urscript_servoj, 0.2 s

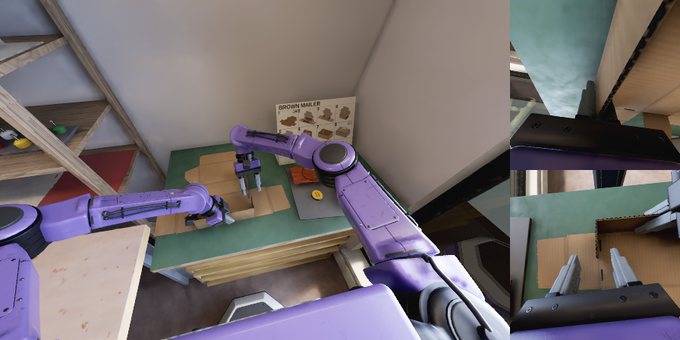R joints 93 7 65 52 -12 -122 74, 515 -78 98, -52 -6 -85, -13 99 1, 51. L joints 92 36 63 108 -75 -48 -8, 439 24 31, 2 -42 -91, 100 3 0, 7. Torso joints 831. Base. Head -11 49. Camera 127 -15 664, 65 -13 -75, -20 -98 0
servoj([1.6200, 0.1260, 1.1280, 0.9019, -0.2087, -2.1352, 1.2984]) # right
rq_move(117) # right
servoj([1.6088, 0.6223, 1.1043, 1.8872, -1.3073, -0.8383, -0.1389]) # left
rq_move(236) # left
set_torso([0.831])
set_base([0.000, 0.000, 0.0000])
set_head([-0.1991, 0.8500])

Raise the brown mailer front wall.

servoj([1.6349, 0.1546, 1.2150, 0.9518, -0.4190, -2.0834, 1.0453]) # right
rq_move(88) # right
servoj([1.6054, 0.6151, 1.1111, 1.8745, -1.2797, -0.8505, -0.1590]) # left
rq_move(255) # left
set_torso([0.830])
set_base([0.000, 0.000, -0.0004])
